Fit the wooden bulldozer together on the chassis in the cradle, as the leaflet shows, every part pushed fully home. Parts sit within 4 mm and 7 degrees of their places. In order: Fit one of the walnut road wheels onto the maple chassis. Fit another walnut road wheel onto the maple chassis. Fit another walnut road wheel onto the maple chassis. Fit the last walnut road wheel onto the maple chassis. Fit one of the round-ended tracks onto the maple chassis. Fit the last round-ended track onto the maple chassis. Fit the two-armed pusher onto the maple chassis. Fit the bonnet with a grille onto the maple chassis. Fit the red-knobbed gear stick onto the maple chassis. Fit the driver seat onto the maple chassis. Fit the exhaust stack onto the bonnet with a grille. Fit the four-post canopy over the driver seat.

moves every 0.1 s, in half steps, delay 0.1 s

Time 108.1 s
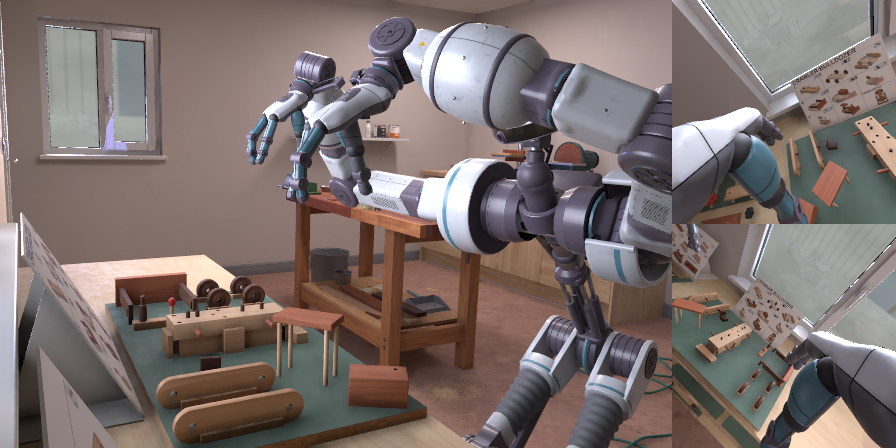C509 R463518617500600500424500435119t521486652i530630654m506630655e511541713 L495522485499600500576501565119t521514652i530370654m506370654e604501435

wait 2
L500502500
R500502500e506494504 Le502496499
Re509492508
Re511488509 L500500500e502492499
Re511488509 Le502494499
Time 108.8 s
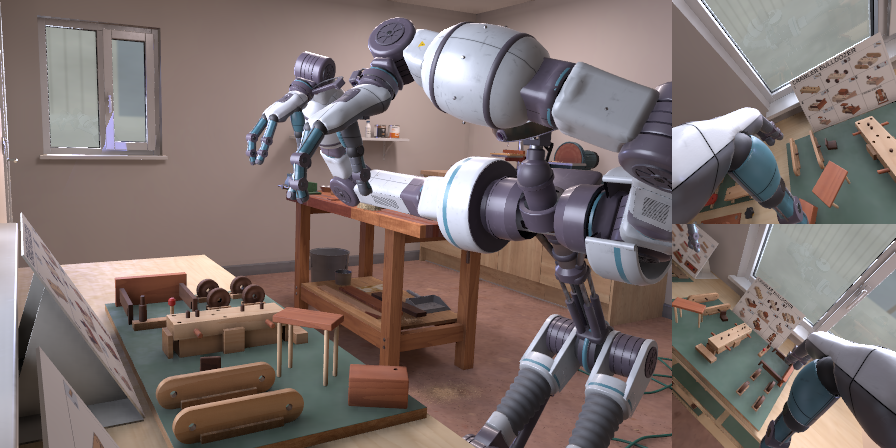C509 R463518617500600500424500435119t521486652i530630654m506630655e512540713 L495523485499600500576501565119t521514652i530370654m506370654e604500435

Re514486510 Le504490499
Re515482512 Le504488499
Re517480513 Le504486499
Re519478513 Le503486497
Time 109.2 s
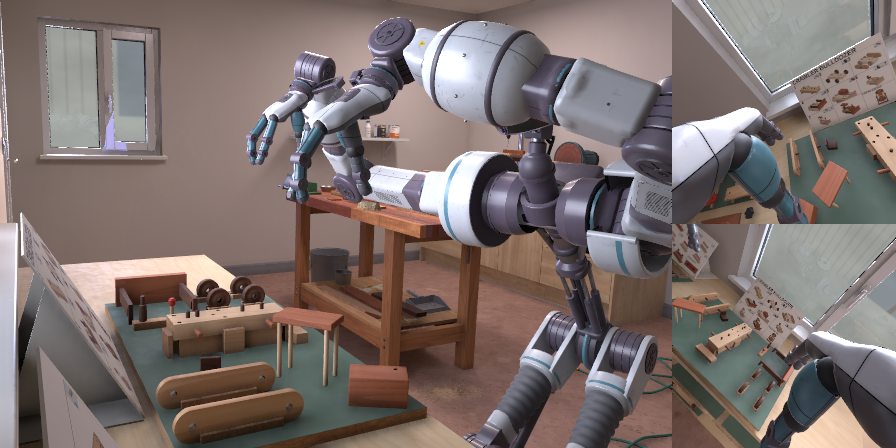C509 R463518617500600500424500435119t521486652i530630654m506630655e515537715 L495523485499600500576501565119t522514652i530370654m506370654e605498434

R500502500e520476515 Le506482498
Re522474516 L500502500e506482498
Re520476515 Le505484496
Re522470516 L500500500e506478498
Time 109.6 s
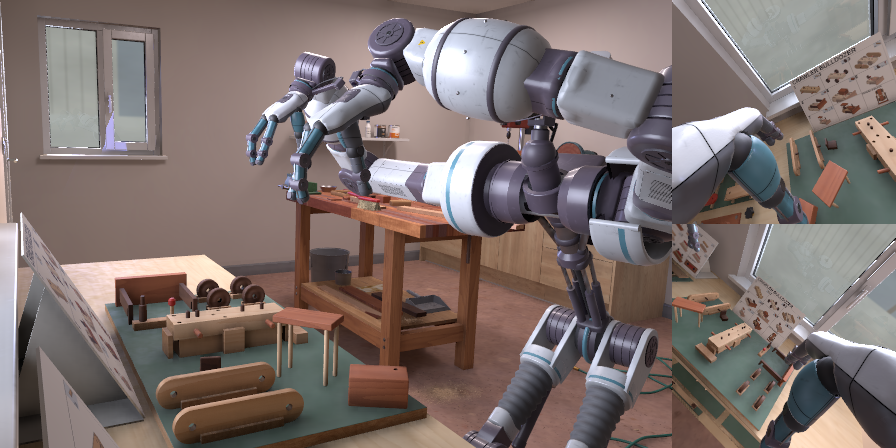C509 R463518617500600500424500435119t521486652i530630654m506630655e520531719 L495523485499600500576501565119t522514652i530370654m506370654e606494434

Re524470515 Le506480498
Re519474513 Le504484499
Re516478511 Le503484497
Re519472513 Le506480498
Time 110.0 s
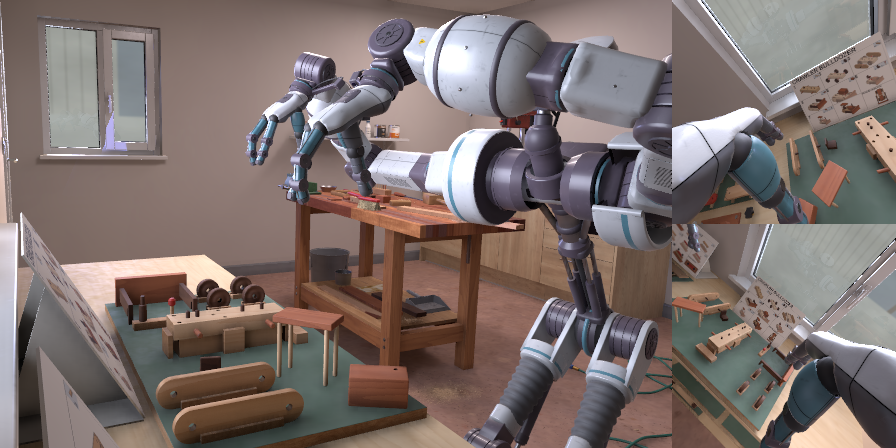C509 R463518617500600500424500435119t521486652i530630654m506630655e524525722 L495523485499600500576501565119t522514652i530370654m506370654e607490434

Re519472513 Le506480498
R500502500e518472511 L502504499e504482499
Re519470513 Le504478499
Re521466512 Le504476501
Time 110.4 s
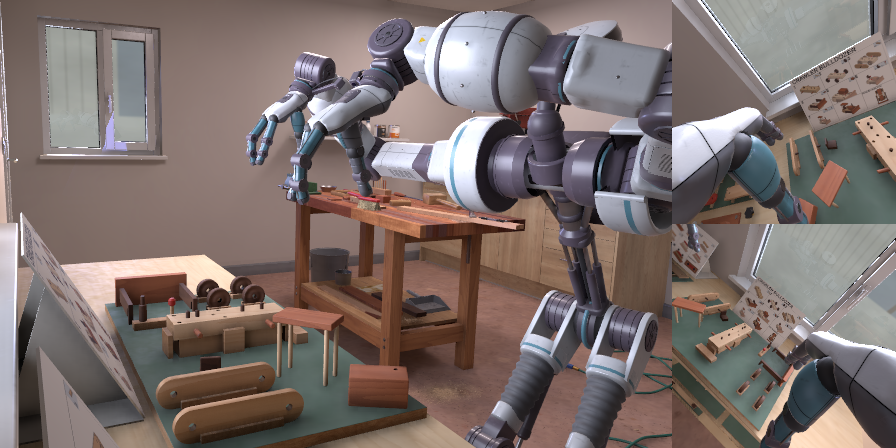C509 R463518617500600500424500435119t521486652i530630654m506630655e527520724 L495523485499600500576501565119t522514652i530370654m506370654e607486433

Re518468511 Le504478501
Re516472509 Le504480501
Re513472508 Le504478501
Re516468509 Le504476501
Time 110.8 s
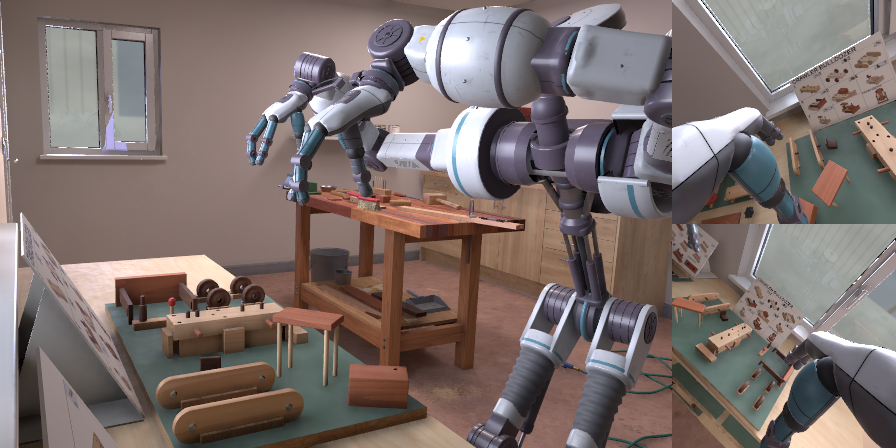C509 R463518617500600500424500435119t521486652i530630654m506630655e531512726 L495523485499600500576501565119t522514652i530370654m506370654e608480434

R500500500e519460513 Le506470504
Re519456513 Le506470504
Re514462510 Le506474504
Re511466509 Le506474506
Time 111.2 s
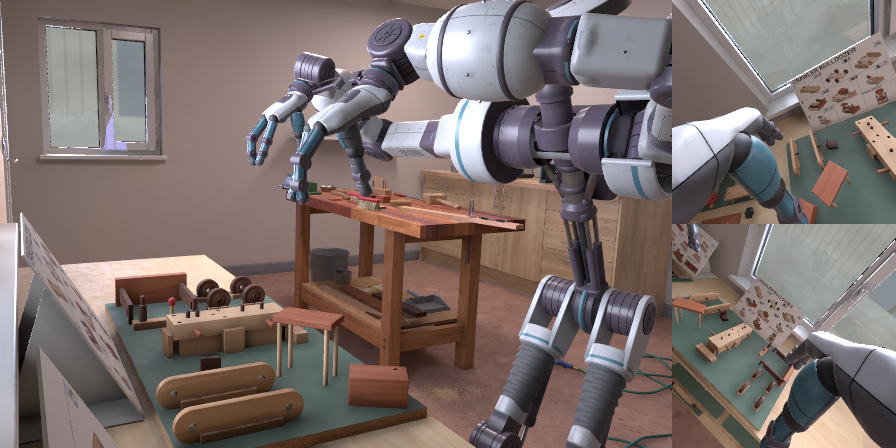C509 R463518617500600500424500435119t521486652i530630654m506630655e534503729 L495523485500600500576501565119t521514652i530370654m506370654e610474435

Re512460511 L500500500e507468508
Re512456511 Le508466510
Re512458511 Le508468512
Re509456509 L500498500e509464514
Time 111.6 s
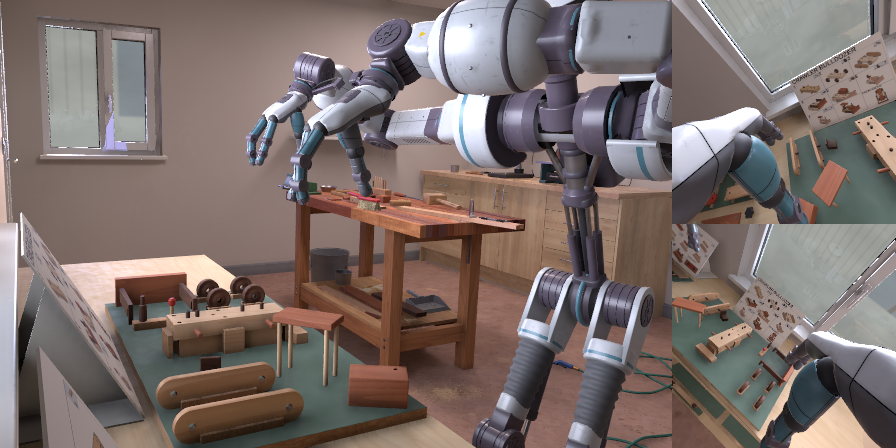C509 R463518617500600500424500435119t521486652i530630654m506630655e537495731 L495523485500600500576501565119t522514652i530370654m506370654e611467437

R500498500e507460508 Le509466514
Re504470507 Le508476512
R500498500e504476505 L500500500e508480510
Re504478505 L500496500e508480510
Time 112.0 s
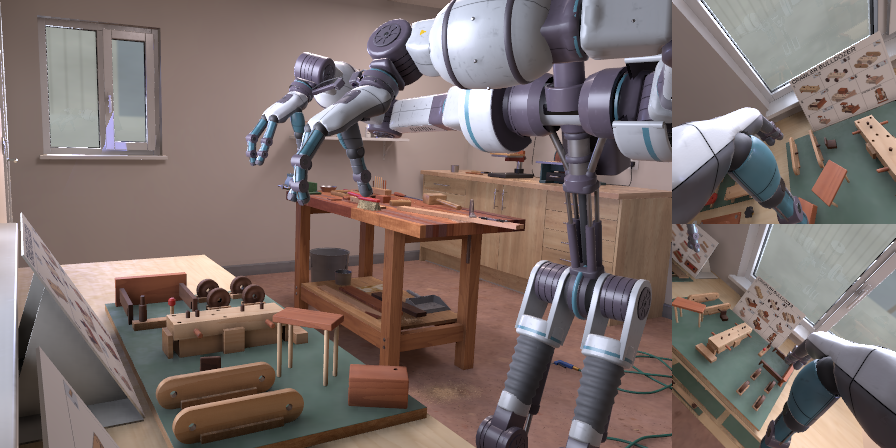C509 R463518617500600500424500435119t521486652i530630654m506630655e538487732 L495523485500600500576500565119t521514652i530370654m506370654e613461440

Re501482504 Le508484510
L502496499
R501496502e501488504 L502496499e506488506
Re501490502 Le504490505
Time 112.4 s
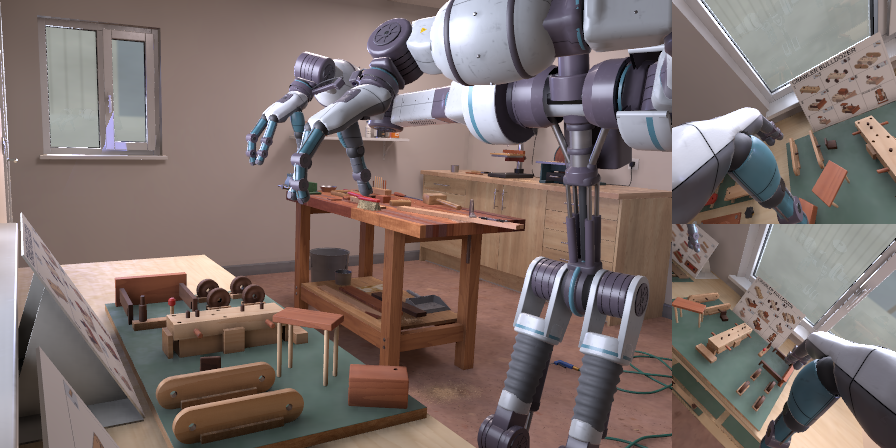C509 R463518617500600500424500435119t521486652i530630654m506630655e538485733 L495523485499600500576501565119t522514652i530370654m506370654e614459441

hold
hold
hold
hold
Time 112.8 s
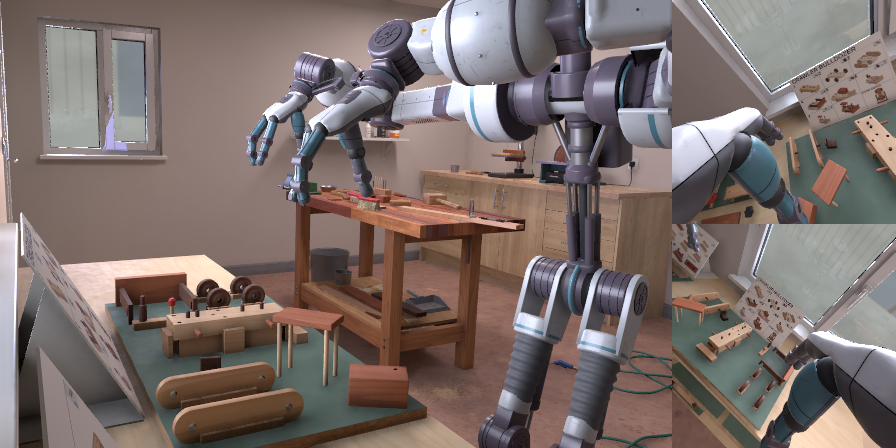C509 R463518617500600500424500435119t521486652i530630654m506630655e538484733 L495523485500600500576500565119t521514652i530370654m506370654e614458442

hold
hold
B502498498
B507493492
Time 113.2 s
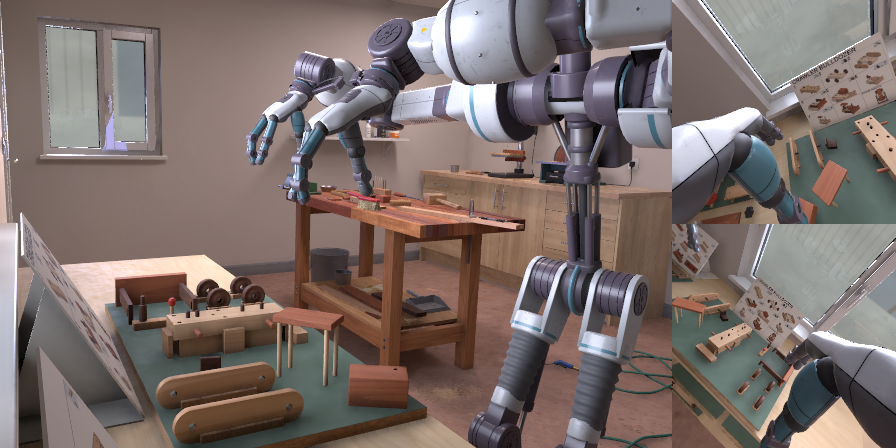C509 R463518617500600500424500435119t521486652i530630654m506630655e538484733 L495523485499600500576501565119t521514652i530370654m506370654e614457442

B513485485
B519478478
B524472472
B528468468
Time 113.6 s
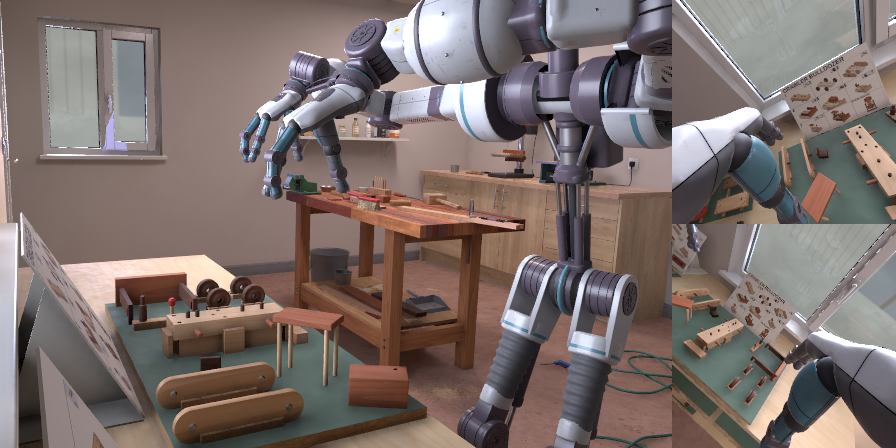C509 R454518629500600500420500440119t521486652i530630654m506630655e536484741 L478523495499600500580501560119t521514652i530370654m506370654e593458445

B530466466
B530466466
B528468467
B525471470
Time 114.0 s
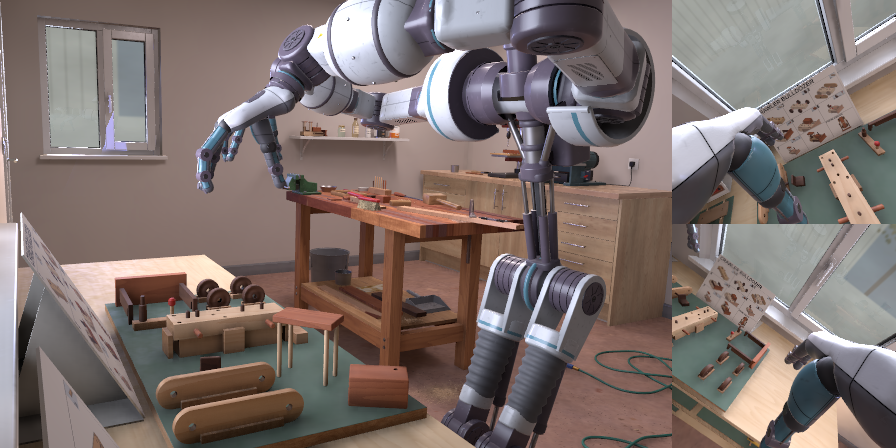C509 R440518649500600500415500447119t521486652i530630654m506630655e533484750 L452523513500600500585501553119t522514652i530370654m506370654e567457451

B521476475
B516481481
B510488488
hold
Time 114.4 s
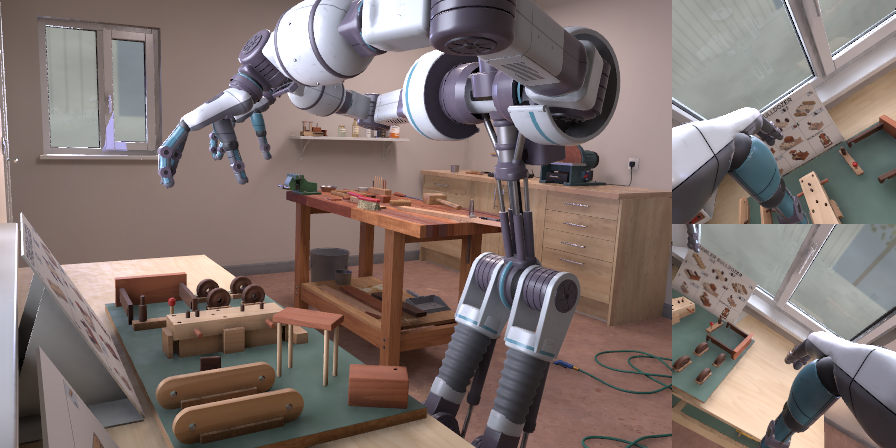C509 R432518665500600499412500453119t521486652i530630654m506630655e532484760 L433523529500600500588500547119t522514652i530370654m506370654e542457459

hold
B500500500
Ri499500500m500498500
Ri497500500m500476498
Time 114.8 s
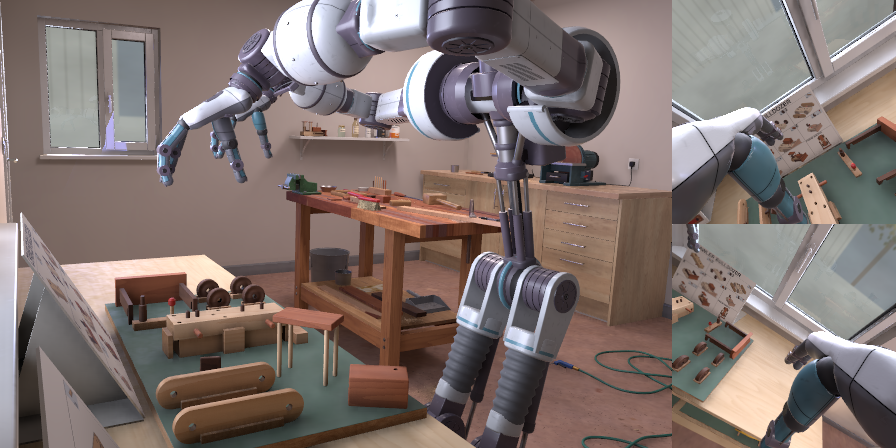C509 R433517665500600500411500454119t521486652i530630654m506630655e531484761 L434522529499600500589501546119t521514652i530370654m506370654e540457460

Ri494500500m500446482
Ri493500499m502432454
Rm503450448
Rm502477461
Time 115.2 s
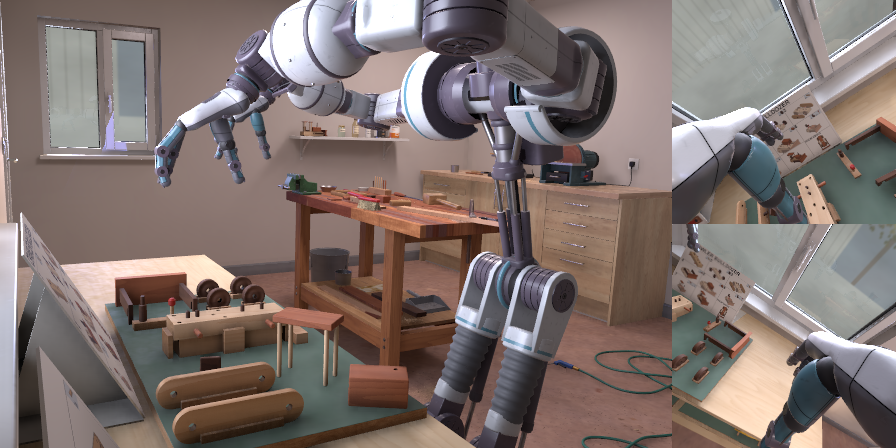C509 R432518665500600500411500454090t521486652i523627654m507566625e531484762 L433523530499600500589501546119t522514652i530370654m506370654e539457460

hold
Rm500498492
Ri499499500m500500494
R503508489t500503501i499496500 L506506485500504500500
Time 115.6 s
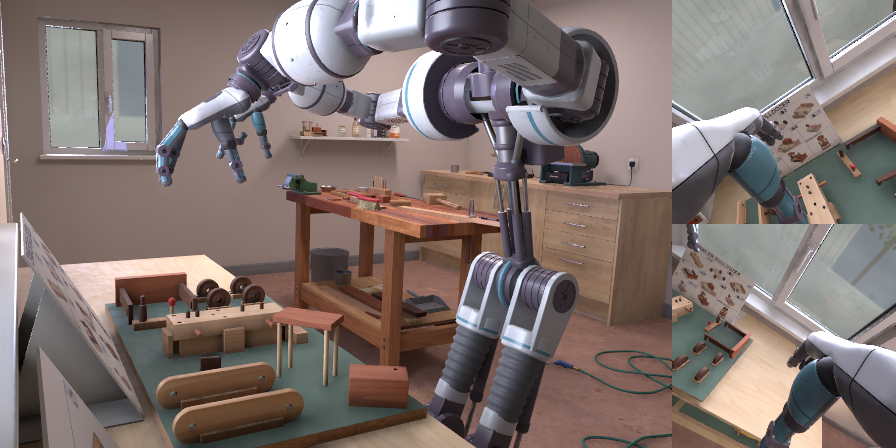C509 R432518665500600500411500454083t521486652i522625654m508554595e531484762 L433523529499600500589501546119t522514652i530370654m506370654e540457460

R511520471t500507501i500493500e488512496 L518512460500512500500
R515540451499500503500t500510501i500493499e480522492 L527526430501526502500
R513558439499500504500t500511501i500493499e475526489 L530540412501540502500e549518465
R511570433499500504500t500510500i500493499e470526487 L527548403503550501500e597534438
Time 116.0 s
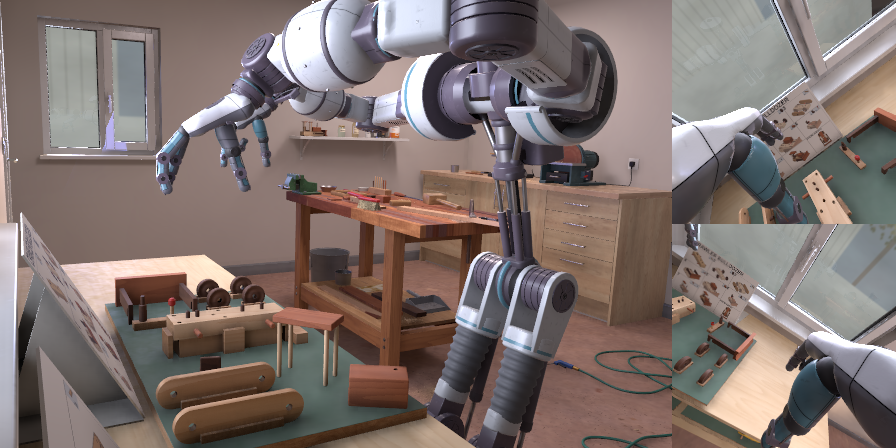C509 R434526656499600499411498454068t522496653i522614655m508555593e527487760 L438528517499600498596501530119t521514652i530370654m506370654e552460451

R508578436497500505500t500511500i500492500e468526485 L527554403503556501500e603550442
R503570440496500506500t500511500i500490500e468508487 L524544408503558501500e591532457
R508570447497500505500t500511500i500495500 L523550418502554499500e566516472
R507566451497502505500t500504500i500495500 L521546423503552501500e552520479
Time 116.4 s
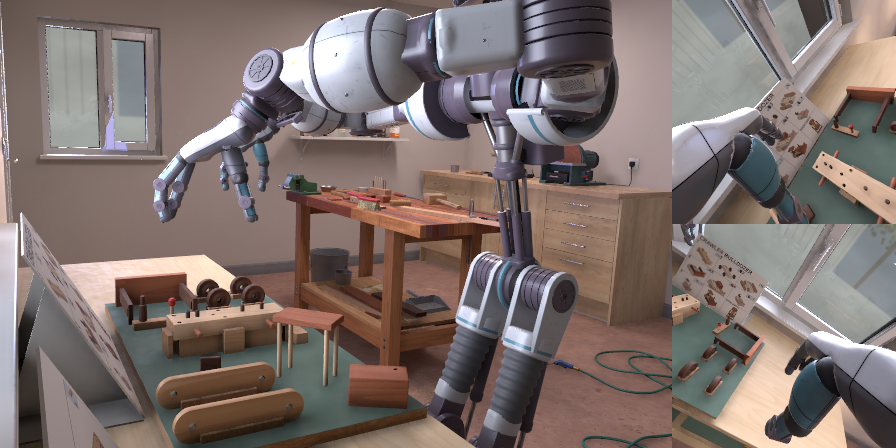C509 R435540644496600498411495454052t522508653i522605655m508555593e522490758 L442538499500600499600500493119t521514652i530370654m506370654e566466443

R505560452t500503500 L518538427503550501500e542528482
R508560453497500503500t500503500 L518542427503548501500e532540487
R507562451495500504500 L516544427502548499500e524560490
R506562448496500506500t500507500i500492500m500500499 L516540423501548502500e520582496
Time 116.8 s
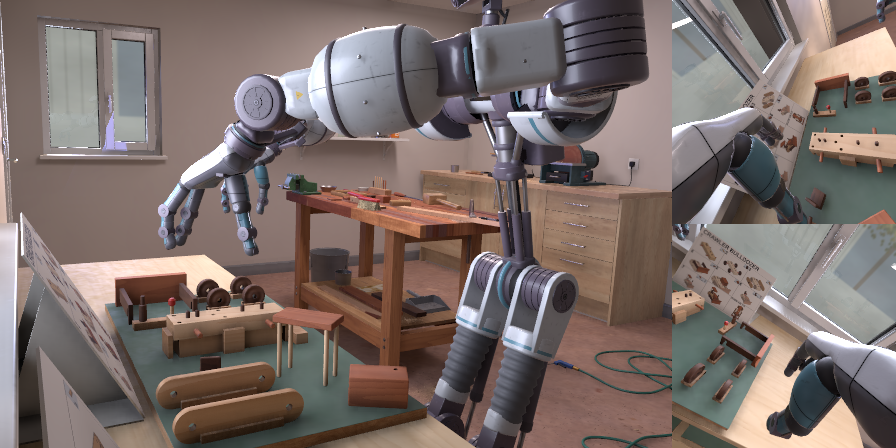C509 R437554633492600496411491455044t522513653i522602655m508555593e509482753 L447547482498600499588501453119t521514652i530370654m506370654e577476439

R508572447497500505500t500501500i500499500m501500500 L522552421500548500500e511600503
R506570441497500505500t500505500i500495500e402440434 L522552413500548500500e503586508
R507576439497500505500t500498500i500504500m500500501e389434413 L522552415499544498500e491558509
R504576442e386438397 L516546435499530498500e488532508
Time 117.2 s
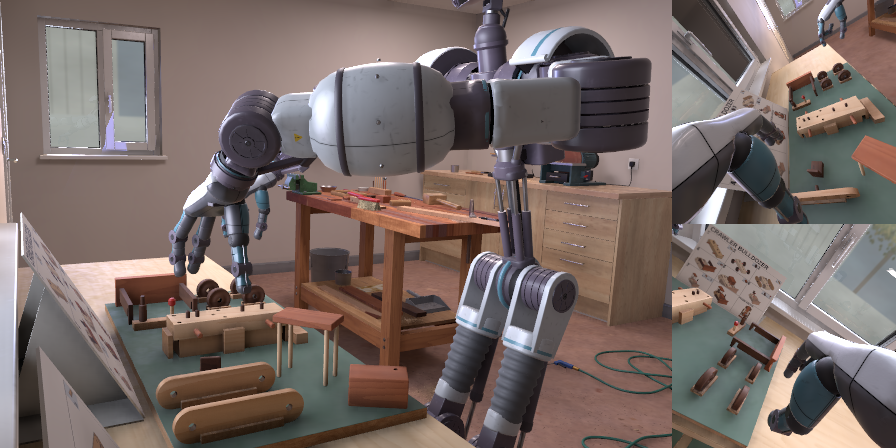C509 R438568622490599494411488455039t522517653i522598655m509555593e494474744 L451557466498600500569501428119t521514652i530370654m506370654e579490439

R507570445497500503500e394448390 L509528459499518498500
R506552460e420464406 L504512482499508498500
R505536477e451484434 L503506497
R503514489e477490468
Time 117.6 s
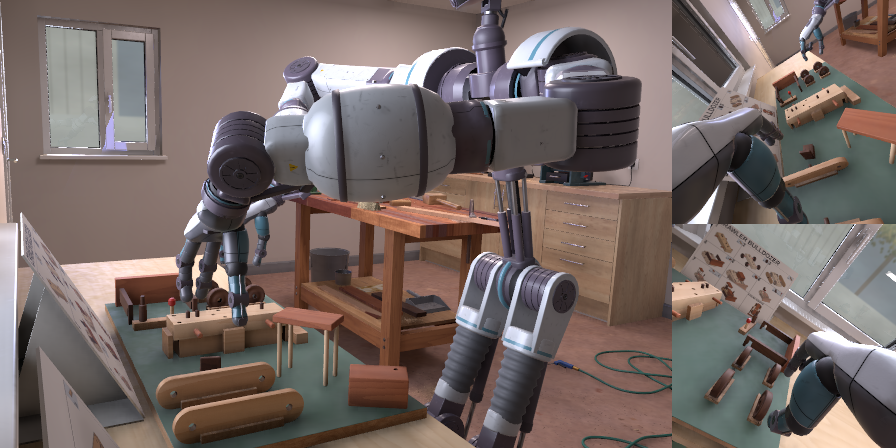C509 R439582611487599493412486455043t522515653i522601655m508555593e471462719 L453563458499600500560501420119t521514652i530370654m506370654e577495440

hold
hold
hold
hold
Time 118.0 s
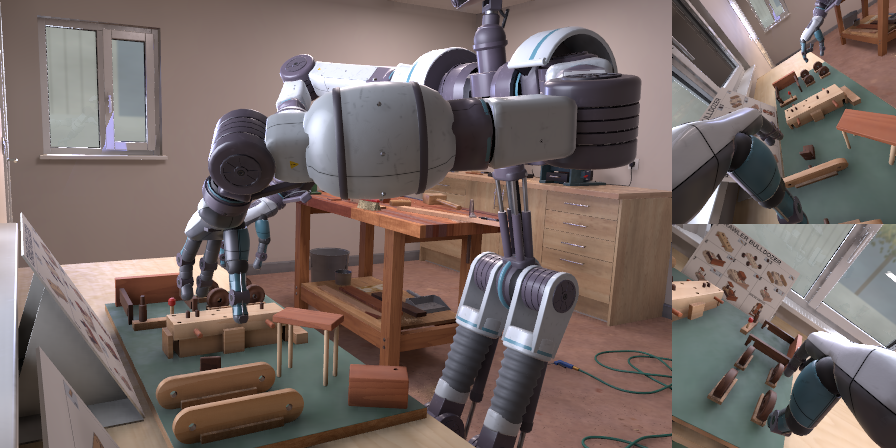C509 R439583611487599493412486455043t522515653i522601655m508555593e470462718 L453562458499600500560501420119t521514652i530370654m506370654e577495440

hold
R504520494e484500476
R508542491499498498500e467494452
R504554492e463496445
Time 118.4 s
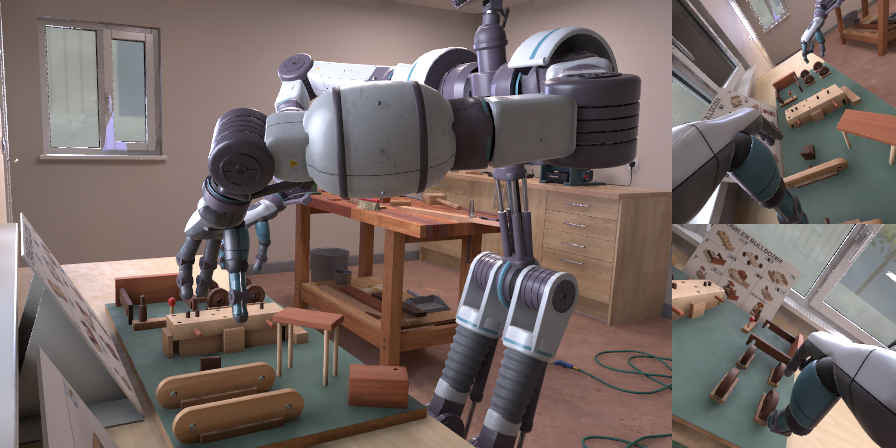C509 R440586610488599493412486455043t522515653i522601655m508555593e468462716 L453562459499600500560500420119t522514652i530370654m506370654e577495440

R501552496e468504448
R497538497e475504458
R500526500e483504468
R501516502e490504482
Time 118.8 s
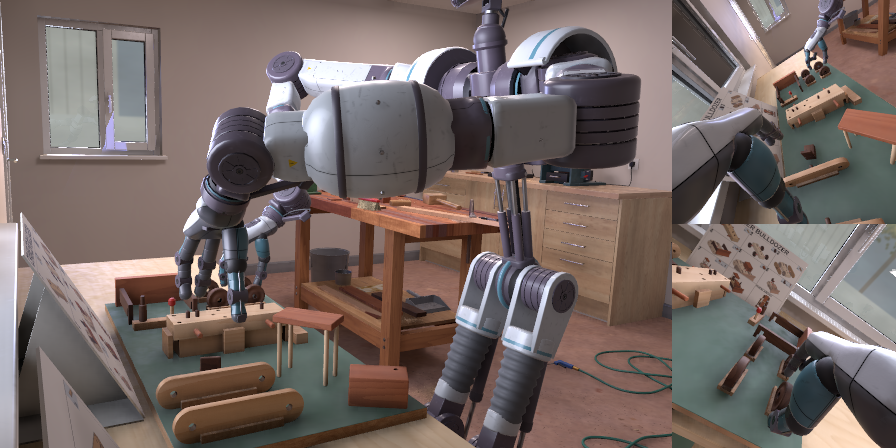C509 R440596609489599493412487455043t522515653i522601655m508555593e461462705 L453562458499600500560501420119t521514652i530370654m506370654e577495440

hold
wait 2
Rt500502500i500498500
Rt500506500i500495500
Rt500509500i500492500
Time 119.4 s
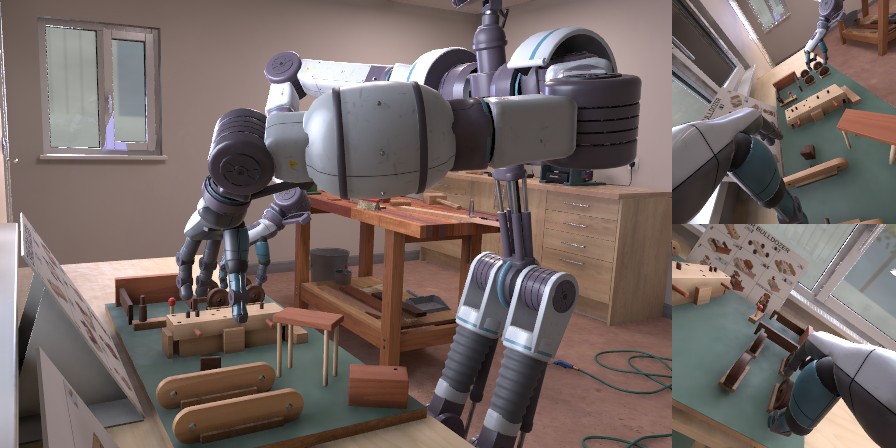C509 R440597609488599493412486455043t522515653i522601655m508555593e460462703 L453562458499600500560500420119t521514652i530370654m506370654e577495440

R500502500t499510500i500490500
Rt500508499i501491499m500500498
R500500500t502520496i503480496m500499496
Rt503534491i505467491
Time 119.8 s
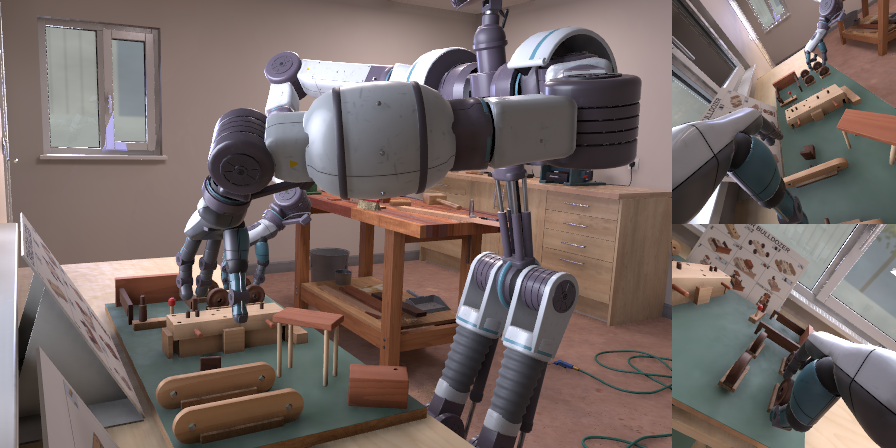C509 R440597609489599493412486455031t521523653i522593655m508555592e460462703 L453562458499600500560500420119t522514652i530370654m506370654e577495440

Rt503537489i505465489m500500496
Rt504539488i506461488m500500496
R500496500m500500496
R500480500t503537489i506463489m500500496
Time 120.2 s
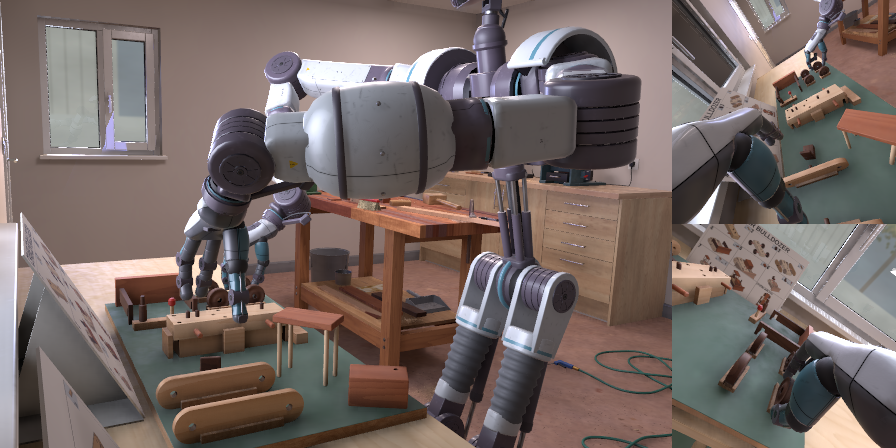C509 R440597609489599493412486455028t522525653i522592654m508554587e460462703 L453562458499600500560500420119t521514652i530370654m506370654e577495440

R502458493t503533491i505466491m500500496
R509442470t503528493i504471493m501500496
R519434443t502524495i503475495m501500496e487454456
R525436422t502520496i503478496e477450430
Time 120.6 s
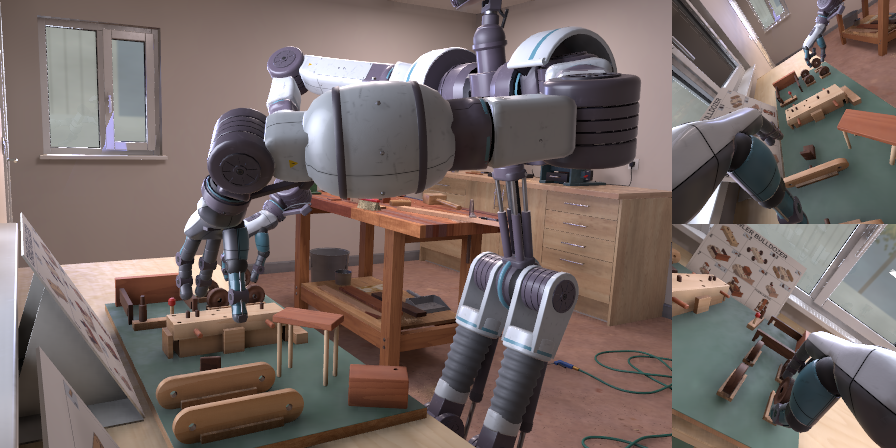C509 R441587605488599492412486455028t522525653i522592655m509554582e460455701 L453562459499600500560500420119t521514652i530370654m506370654e577495440

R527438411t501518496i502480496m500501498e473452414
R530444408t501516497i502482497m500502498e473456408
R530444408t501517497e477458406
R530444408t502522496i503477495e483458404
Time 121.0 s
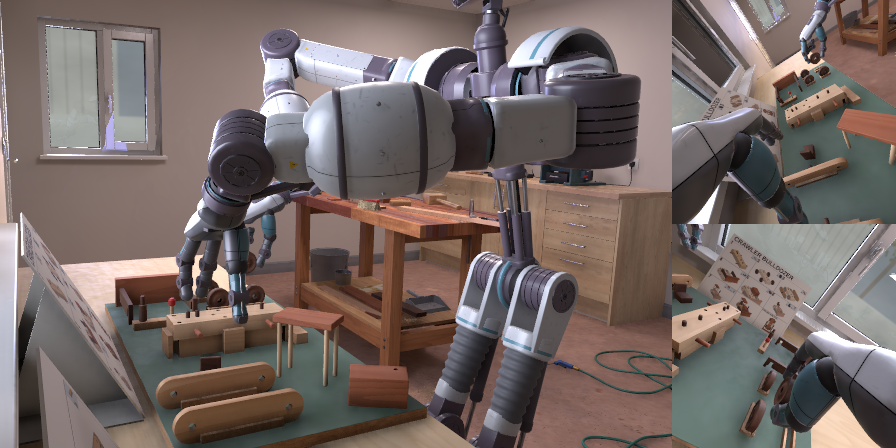C509 R447574586489599493412487455029t521524653i522592655m509556579e455445682 L453563458499600500560500420119t522514652i530370654m506370654e577495440

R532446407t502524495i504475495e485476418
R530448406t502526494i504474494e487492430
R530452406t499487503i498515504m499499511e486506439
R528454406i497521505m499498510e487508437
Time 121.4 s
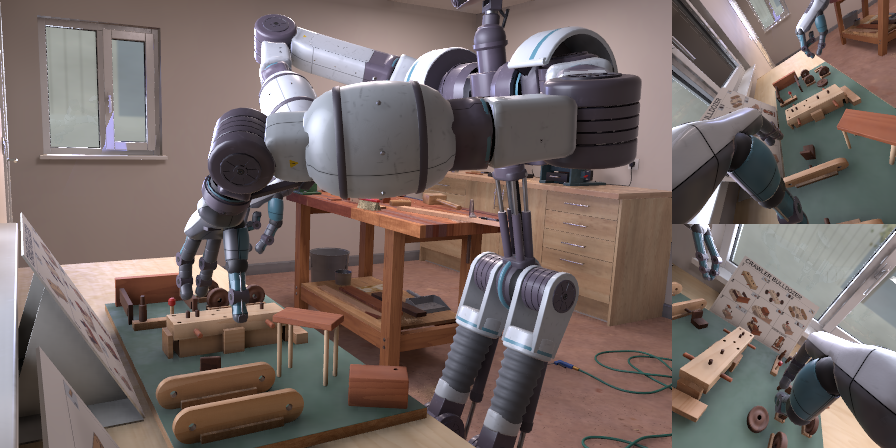C509 R454563566488599493412487455000t523547648i525568650m509556578e452442666 L453563458499600500560500420119t522514652i530370654m506370654e577495440

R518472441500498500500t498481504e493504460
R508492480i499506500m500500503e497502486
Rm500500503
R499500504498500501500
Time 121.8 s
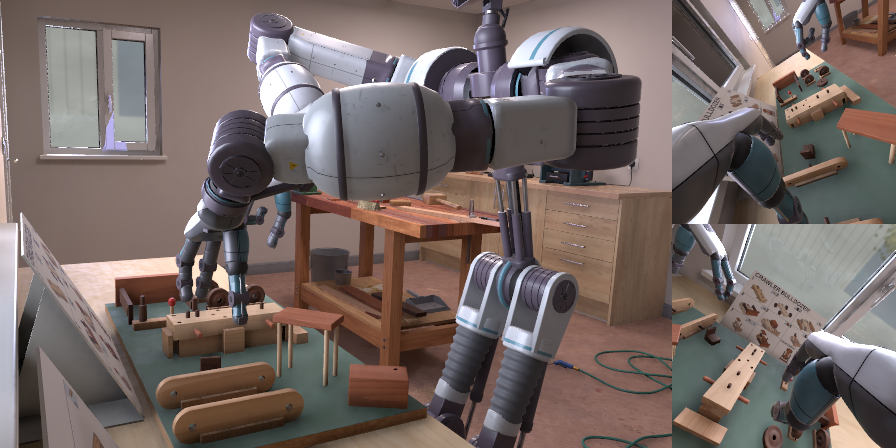C509 R457558556488599494412487454024t521527653i522589655m508554589e451442660 L453563458499600500560501420119t521514652i530370654m506370654e577495440

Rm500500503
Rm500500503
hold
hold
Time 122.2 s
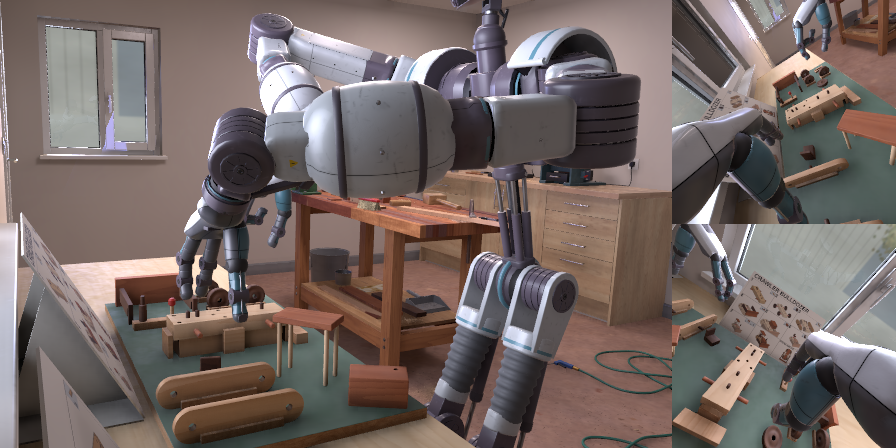C509 R457558556488599493412486454025t521526653i522590654m508554592e451442660 L453562458499600500560500420119t521514652i530370654m506370654e577495440

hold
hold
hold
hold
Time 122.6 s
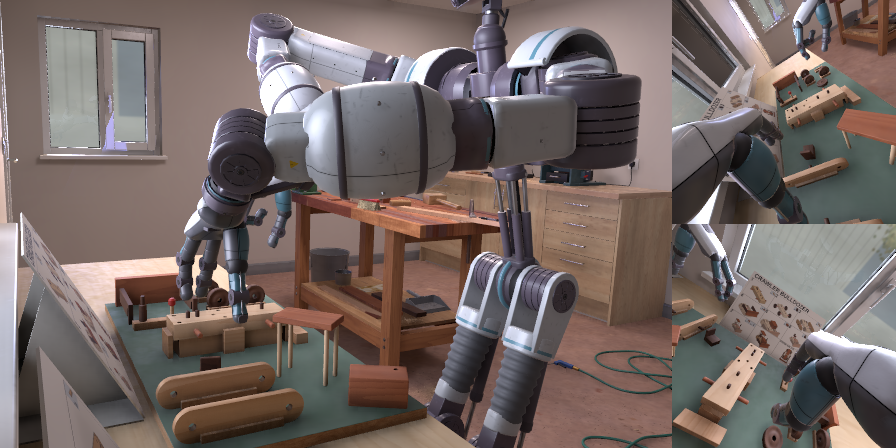C509 R457558556488599493412486454025t521526653i522590654m508554593e451442661 L453562458499600500560500420119t522514652i530370654m506370654e577495440

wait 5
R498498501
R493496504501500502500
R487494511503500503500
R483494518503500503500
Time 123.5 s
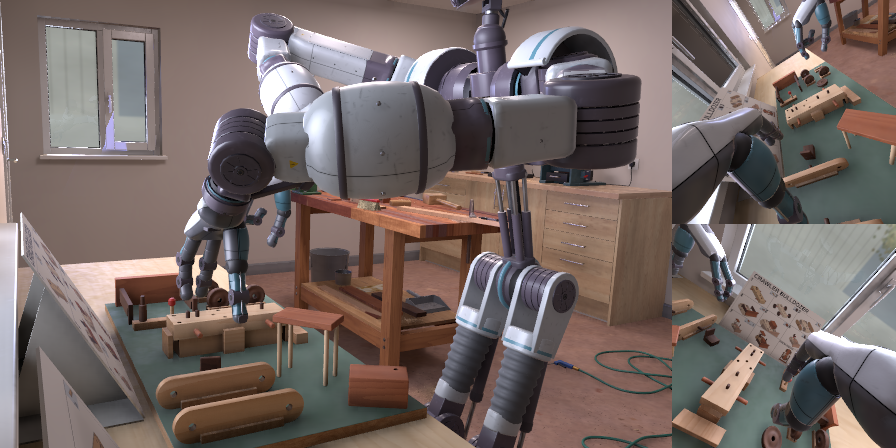C509 R456557557487599493412486454025t521526653i522590654m508554593e451442662 L453562458499600500560500420119t522514652i530370654m506370654e577495440

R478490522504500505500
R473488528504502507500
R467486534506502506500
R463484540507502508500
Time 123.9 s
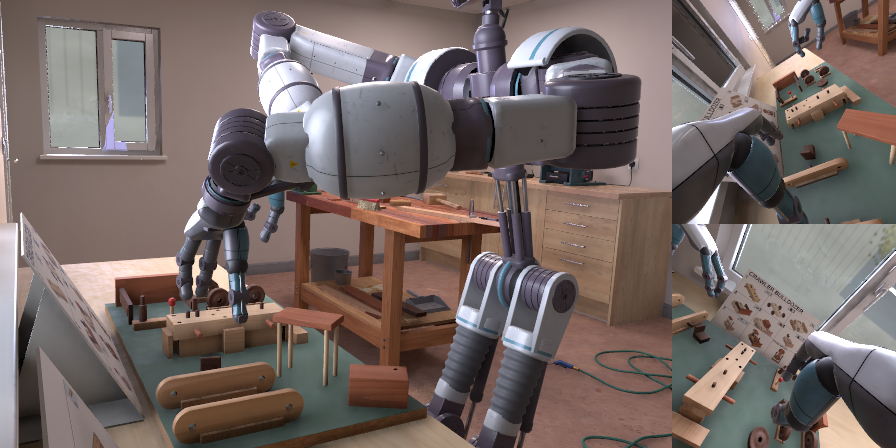C509 R452555561484599496413484454025t521526653i522590654m508554593e452440665 L453562458499600500560501420119t521514652i530370654m506370654e577495440

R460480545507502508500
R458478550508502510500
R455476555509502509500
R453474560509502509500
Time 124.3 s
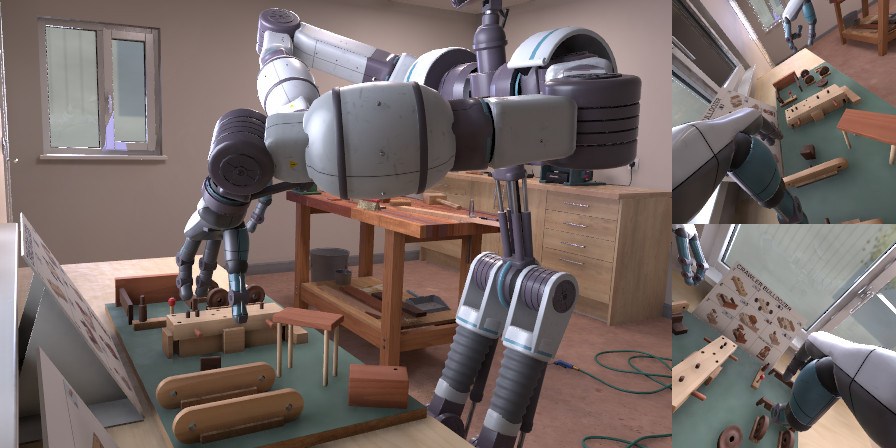C509 R443551571478598501413481455025t521526653i522590654m508554593e455436675 L453562458499600500560501420119t521514652i530370654m506370654e577495440

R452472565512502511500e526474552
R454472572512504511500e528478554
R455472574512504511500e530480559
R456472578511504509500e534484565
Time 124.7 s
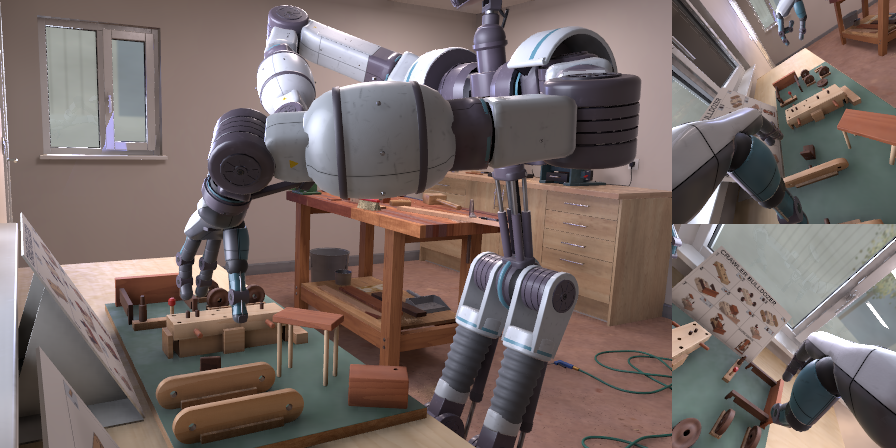C509 R432545585471595509414478454025t521526653i522590654m508554593e461432687 L453562458499600500560501420119t521514652i530370654m506370654e577495440

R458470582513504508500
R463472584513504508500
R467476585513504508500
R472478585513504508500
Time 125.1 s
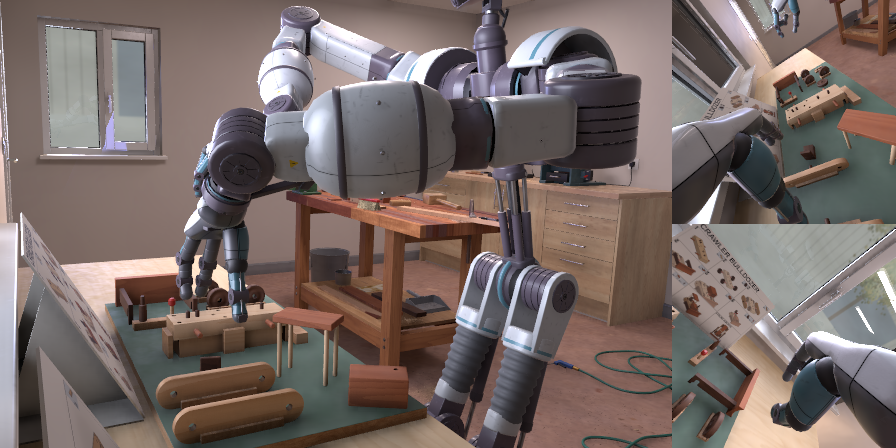C509 R422539606465592519414476454025t521526653i522590654m508554593e472430706 L453563458499600500560501420119t521514652i530370654m506370654e577495440

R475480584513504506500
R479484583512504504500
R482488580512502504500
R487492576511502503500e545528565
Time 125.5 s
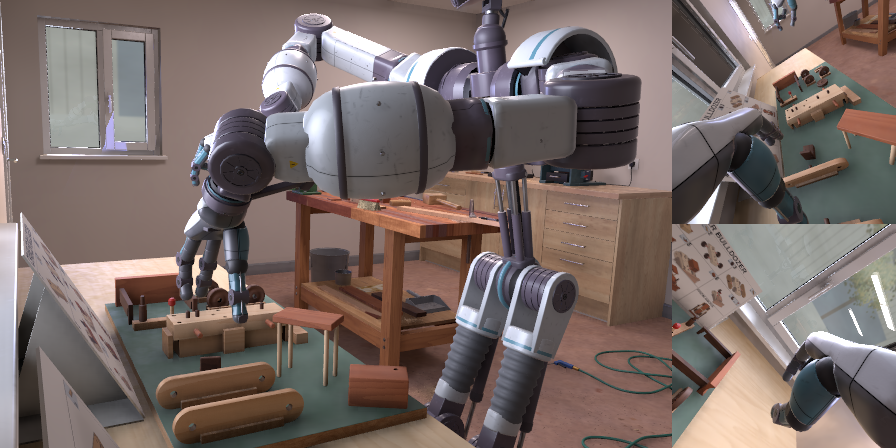C509 R417535622462589526414476454025t521526653i522590654m508554593e479432718 L453562458499600500560501420119t522514652i530370654m506370654e577495440

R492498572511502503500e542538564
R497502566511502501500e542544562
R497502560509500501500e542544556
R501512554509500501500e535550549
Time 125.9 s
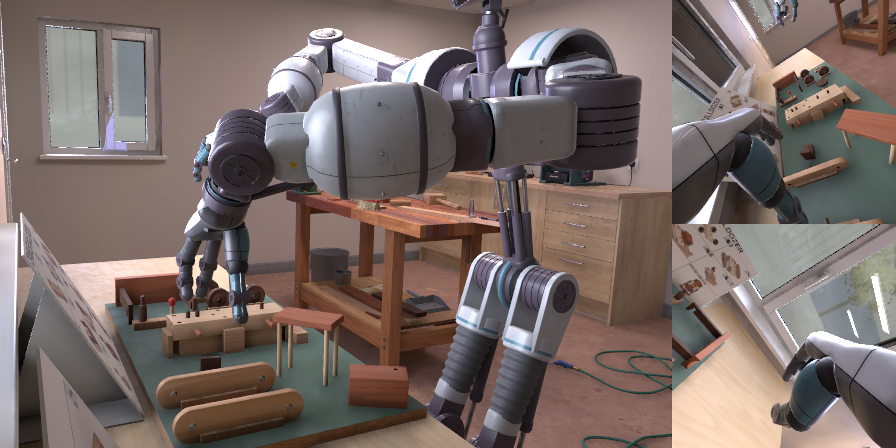C509 R415533638460586533414479453025t521526653i522590654m508554593e489440732 L453562458498600500560501420119t521514652i530370654m506370654e577495440

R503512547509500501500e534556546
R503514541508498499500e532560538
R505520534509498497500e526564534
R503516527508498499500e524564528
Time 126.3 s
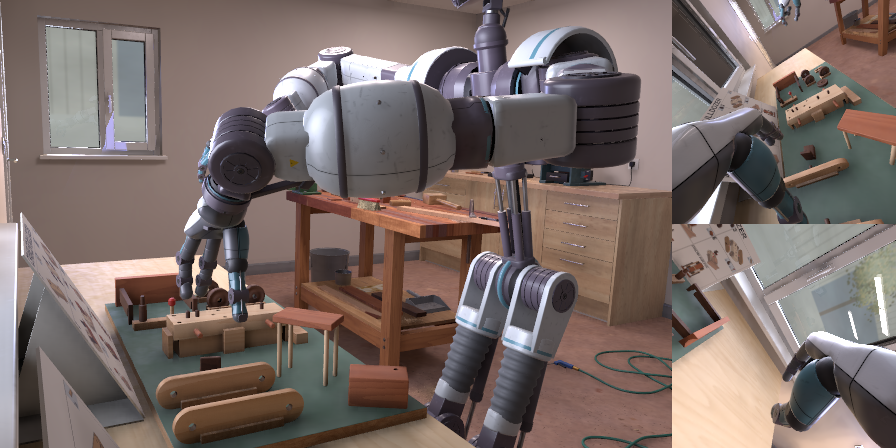C509 R416536649460584538415482451025t521526653i522590654m508554593e497452743 L453563459499600500560500420119t522514652i530370654m506370654e577495441

R504520520508498499500e520566523
R506526511508496499500e515572518
R507522502508494499500e509572514
R505518496508494499500e509572509
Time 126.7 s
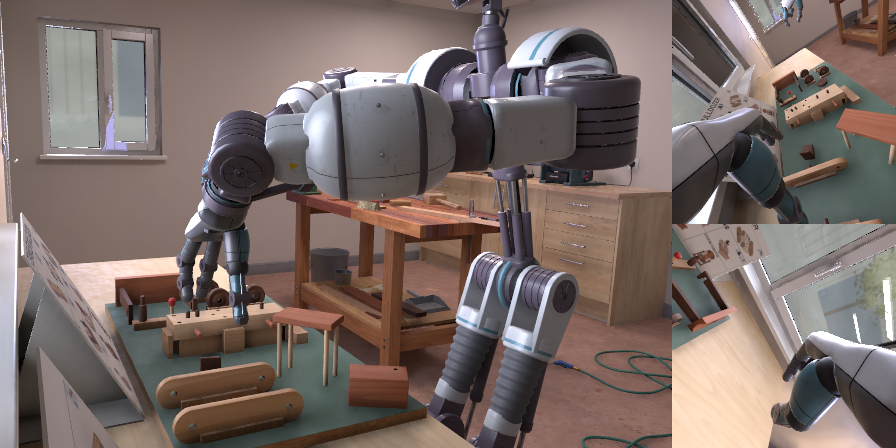C509 R417541653460581542416486447025t521526653i522590654m508554593e502469748 L453563458499600500560500420119t522514652i530370654m506370654e577495440

R509526489505492496500e503576503
R506524481506490498500e501570497
R504518473506490500500e495568491
R506520466506490498500e489564487
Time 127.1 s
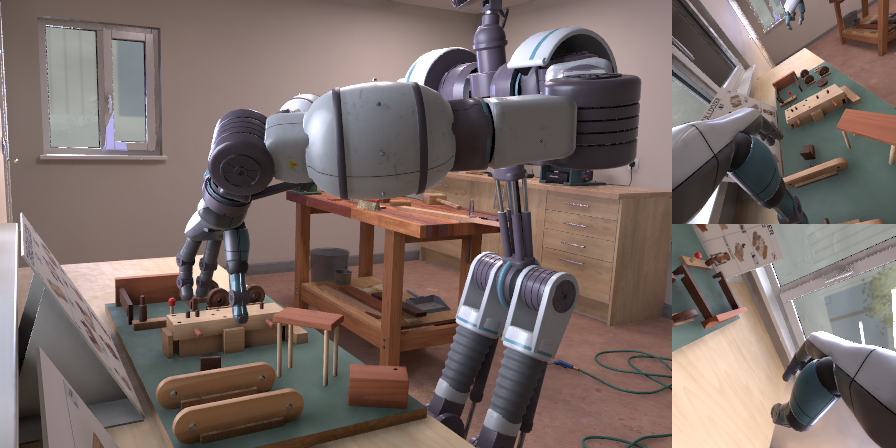C509 R418545651458580543419489442025t521526653i522590654m508554593e503481749 L453562458499600500560501420119t521514652i530370654m506370654e577495440

R506516460506488500500e485564480
R507522458508486497500e485566480
R505516458506486498500e484556478
R504506454504488501500e482548477
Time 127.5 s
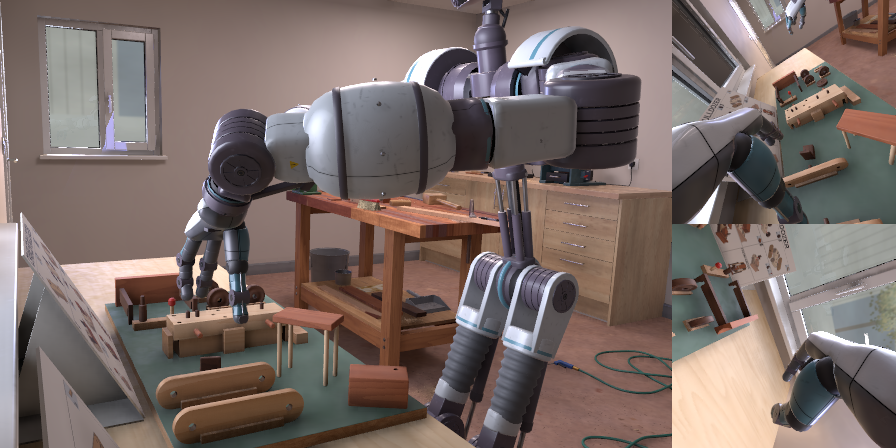C509 R419549644456578543424493435025t521526653i522590654m508554593e500495745 L454563459499600500560500420119t522514652i530370654m506370654e577496440

R508510453506488500500e479546475
R504502454505486503500e480536473
R504504456505486503500e482536472
R504504456504488501500e481534475
